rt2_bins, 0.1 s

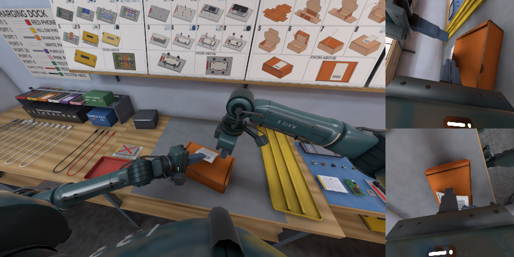R 419 -41 139, 0 5 -100, -96 30 1, 0. L 407 38 121, 61 -74 -29, -32 10 -94, 0. Base. Camera 113 16 509, 75 14 -65, 18 -98 0

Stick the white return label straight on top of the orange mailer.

0 133 137 121 128 128 128 255 126 129 121 128 128 128 254 128 128 128
